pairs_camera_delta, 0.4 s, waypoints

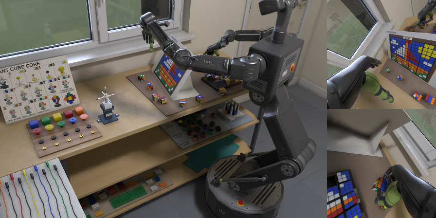R 335 -345 2186, -2 81 59, -93 -23 27, 18, tips 17 24 107, 17 70 107, 7 44 64, -10 42 57, -21 41 52. L -70 -368 1805, -2 81 59, -1 59 -81, 96, tips 15 12 123, 21 -106 124, 4 -106 125, -13 -107 122, -28 -104 102. Base. Camera 1086, 3 -82 -58

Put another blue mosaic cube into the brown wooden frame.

R: position x=+85 y=+38 z=-43 rotation rx=+0.3 ry=-25.9 rz=-18.3 grip=-15 thumb thumb_x=+1 thumb_y=+10 thumb_z=-3 index index_x=+1 index_y=-10 index_z=-4 middle middle_x=+0 middle_y=+1 middle_z=-1 ring ring_x=-1 ring_y=+1 ring_z=-1 little little_x=+0 little_y=+0 little_z=+0 | L: position x=+0 y=+0 z=+0 | base forward=+0 left=+0 turn_left=+0.0
